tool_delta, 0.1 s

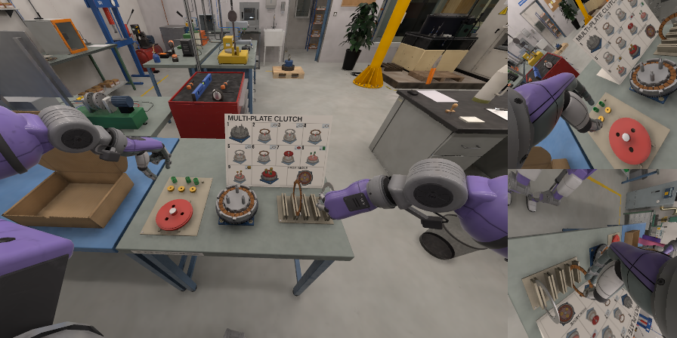R 207 391 272, 1 71 71, -89 33 -31, 14, tips 13 23 124, 23 52 125, 7 52 126, -10 44 56. L -283 365 363, 0 100 0, -45 0 -89, 22, tips 15 -21 125, 15 -72 126, 6 -43 74, -10 -40 66. Base. Head 14 45. Camera 1437, 0 70 71, 100 0 0

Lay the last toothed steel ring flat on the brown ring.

R512470515497514527501t500500500i500500499m500500500r500500500 L500500500500500500499t500500499i500499499m500500500r500500500 B500500500
